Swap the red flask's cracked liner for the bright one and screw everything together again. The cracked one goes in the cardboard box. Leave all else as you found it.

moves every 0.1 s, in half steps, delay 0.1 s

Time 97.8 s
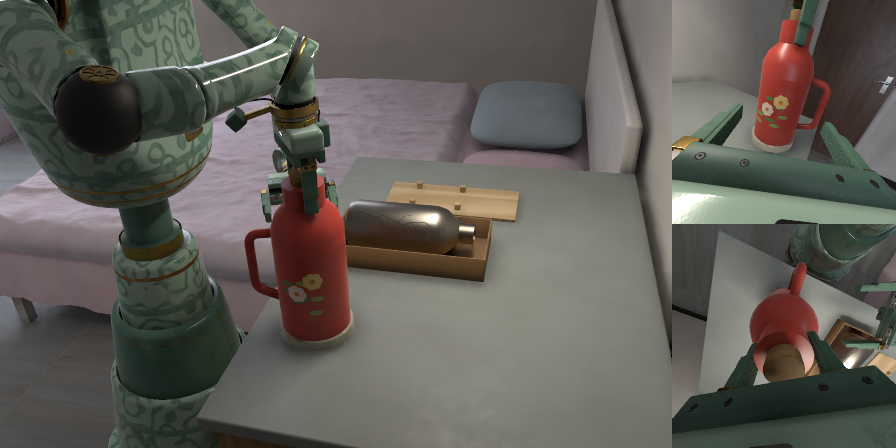C531 R477622471500600500485500599065e431561416 L473645506513500401401501487110e456604619

R499526498500610500500
R499528498502608499500
R500530500502596499500
R498532501503584501500
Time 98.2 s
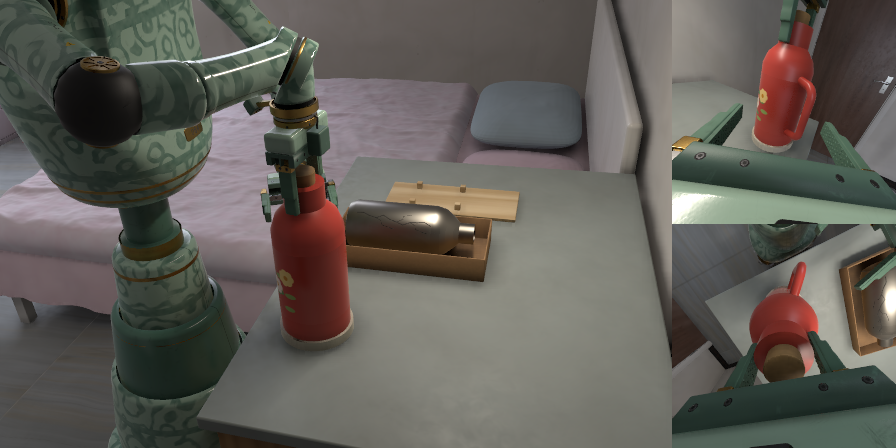C531 R477622471501600499556500583065e432558416 L473645506513500401401501487110e456604619

R498532501503574501500
R497532499503566501500
R499532498503558501500
R498532497503554501500
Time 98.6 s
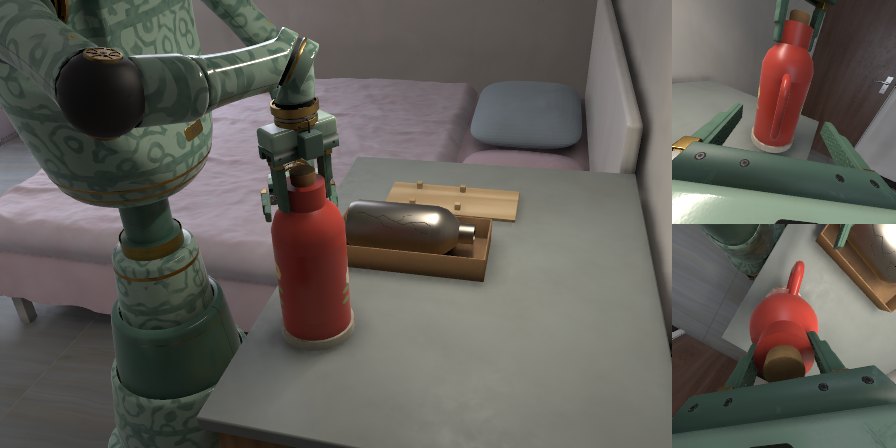C531 R478622472500600499587500550065e433556416 L473645506513500401401501487110e456604619

R496534498503550501500
R496534498503544501500
R497534499503530501500
hold
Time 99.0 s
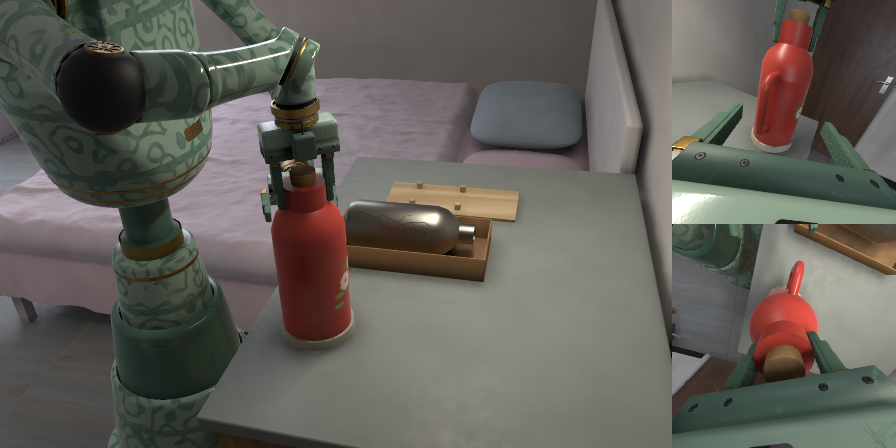C531 R478622472500600499596500526065e434555416 L473645506513500401401501487110e456604619

hold
R496528498
R496524498
R497516499
R497508499
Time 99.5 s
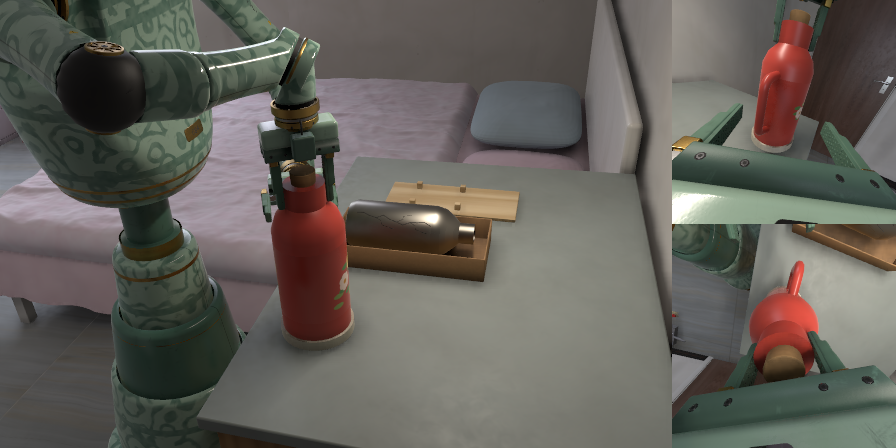C531 R477622471500600499597500526065e433555416 L473646506513500401401500487110e456604619

R497502499
R497500499503504501529
R498498501
R498498501502502499500
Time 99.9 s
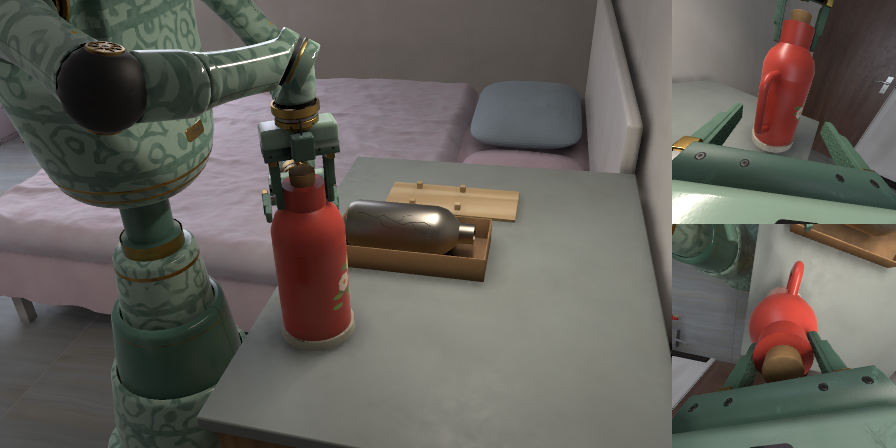C531 R477622471500600499597501523094e433554416 L473646505513500401401500487110e456604619

hold
hold
hold
R500500500500490500500
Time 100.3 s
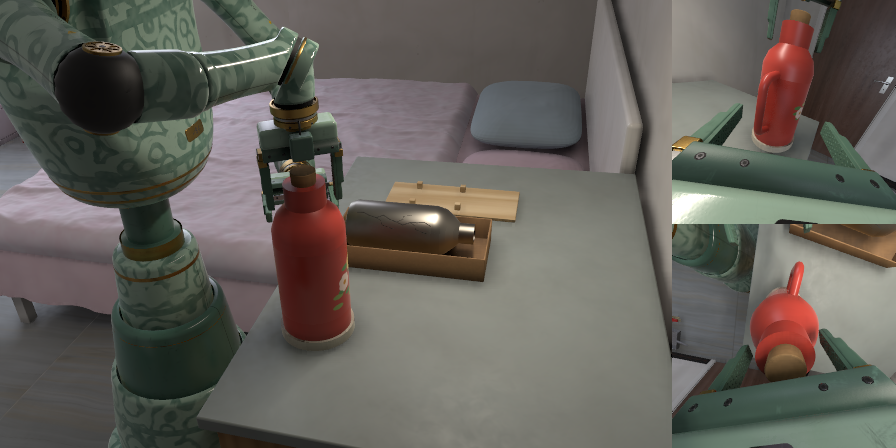C531 R477622471500600500597500522094e433554415 L473646505513500401401500487110e456604619

R500498500500474500500
R498496501500452500500
R498492501500430500500
R499490498498410501500e495516499
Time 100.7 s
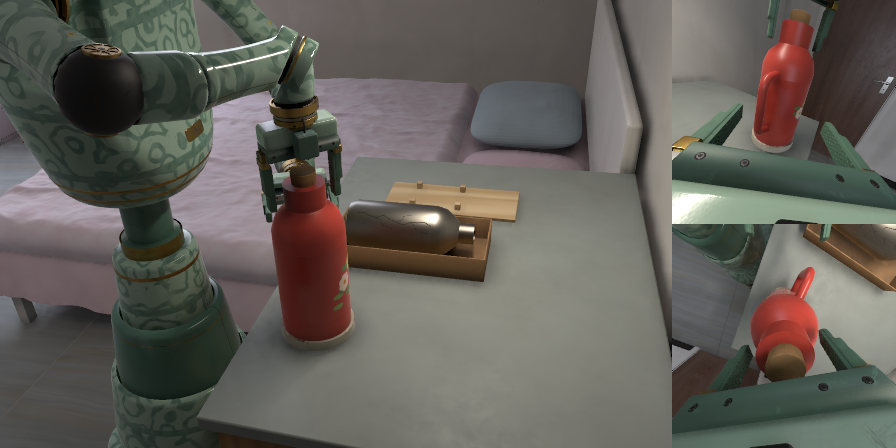C531 R477622471500600500588500547094e433555415 L473646505513500401401500487110e456604619

R499490498498400501500
R500492500499400498500
R503494501498408492500
R504498500494428482500
